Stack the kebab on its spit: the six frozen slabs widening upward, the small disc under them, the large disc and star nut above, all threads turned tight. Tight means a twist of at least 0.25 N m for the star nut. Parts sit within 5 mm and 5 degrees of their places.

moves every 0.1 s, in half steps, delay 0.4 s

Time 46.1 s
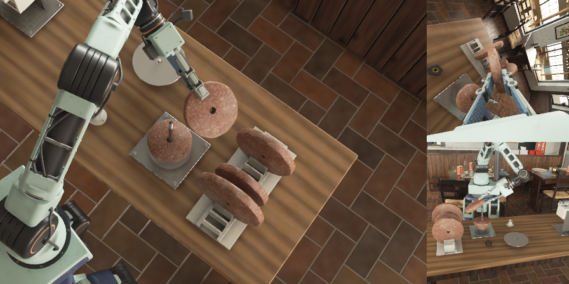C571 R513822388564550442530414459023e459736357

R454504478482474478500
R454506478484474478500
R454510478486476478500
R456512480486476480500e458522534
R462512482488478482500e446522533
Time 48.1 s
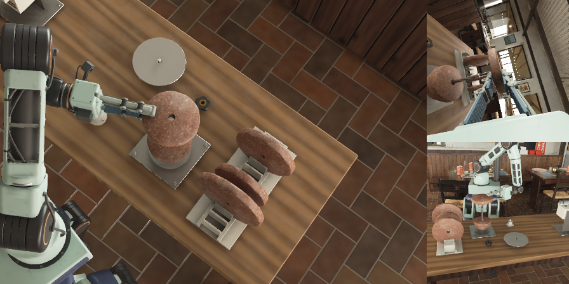C571 R484830376598505482505400499023e432742371

R498566500
R494566500
R496560500
R498552500
R500538500
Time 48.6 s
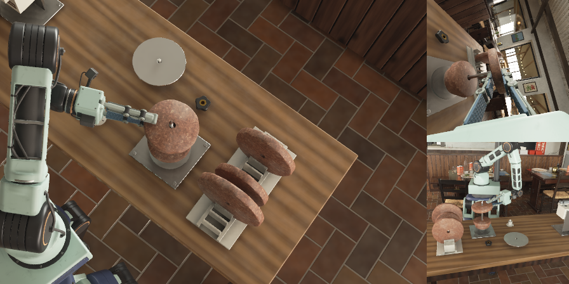C571 R485845376598510482510401498022e433753378

R500528500500500500510
R498514500500500500507
hold
hold
hold
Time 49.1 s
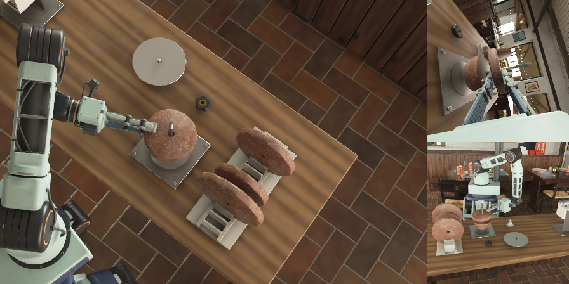C571 R484859376598510482510401498023e432765384

hold
R484502502
R468504506
R466510508
R474516504
R478516504
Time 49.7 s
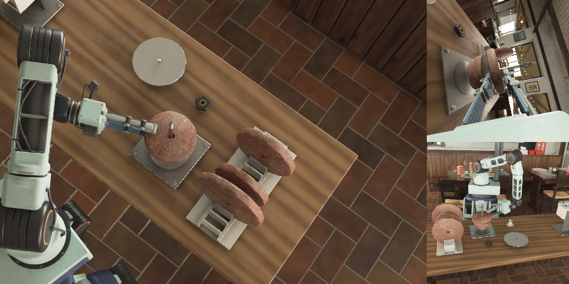C571 R483860376598511482510401498030e431766384

R476510504
R472500502504504502500
R472488500510508504500
R480472492518514506500
R492462484524520508500
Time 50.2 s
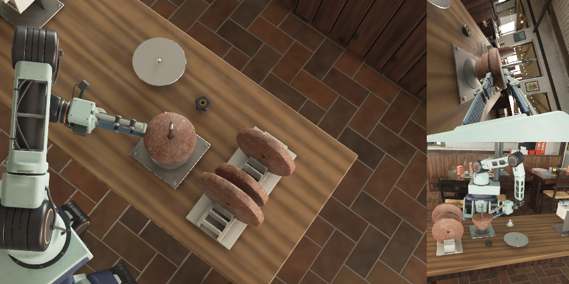C571 R476863378598510482510401498030e427770386

R504458476526524508500e536430468
R512458472526524508500e540430462
R520462470526524508500
R526462468528524508500
R532466468528526508500
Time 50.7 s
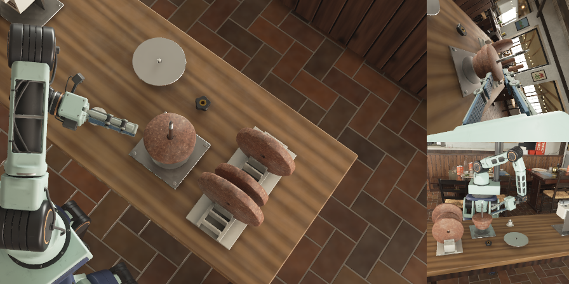C571 R472856375593520471514403479030e430758381

R536468468526526508500
R540470468526524508500
R540472468526524508500
R542472468528524508500
R544472470528524508503
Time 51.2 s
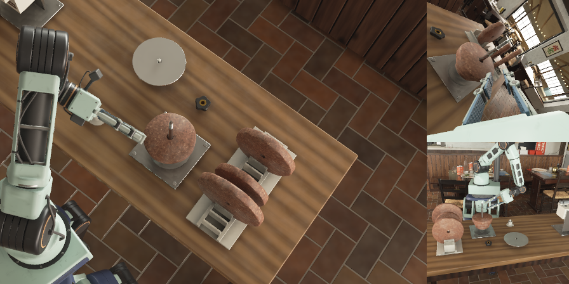C571 R479846366583537458514414452030e440739367

R546474470526524508500
R546476474526524508500
R548478477526524508500
R550478479528524508500
R552482483528524508500
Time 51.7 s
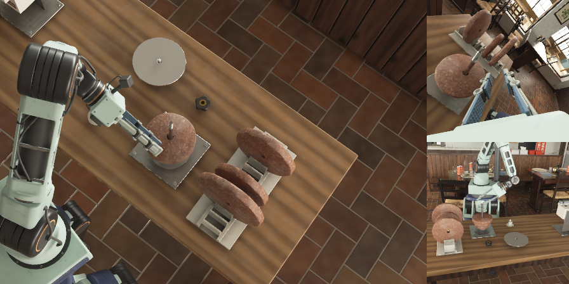C571 R491839358569555453507430429033e447724348

R554484489526524508500
R556488493526524508500
R558492497526526508500
R558494499526526508500
R560496501526524508500
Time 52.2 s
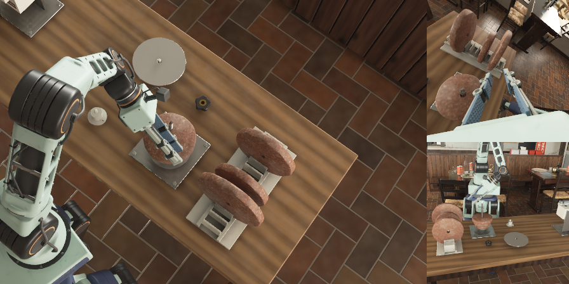C571 R505834353553572454494450414033e448716331

R560496499526524508500
R560498499526526508500
R560502497526526508500
R556504495526524508500
R554506491526524506500
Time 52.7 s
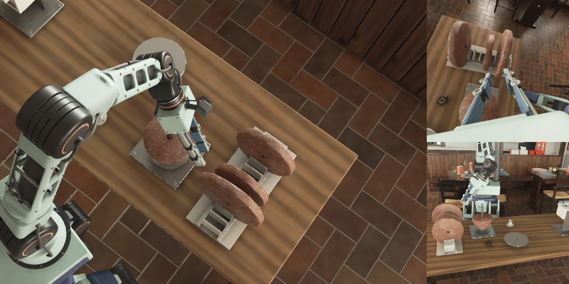C571 R520832352536586463475470408033e454715324

R552508485526526506500
R546512476526526508500
R540514472524522508500
R532512474518518506500
R522510480514514504500
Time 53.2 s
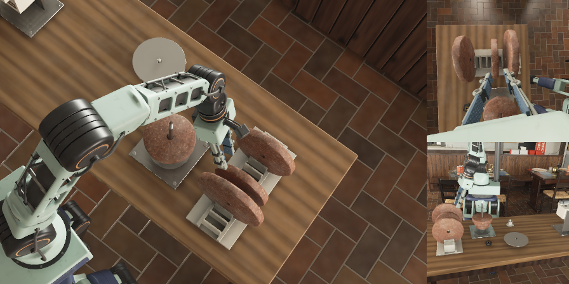C571 R536833350522595478454490412033e463718320

R512504488
hold
hold
hold
R502514500
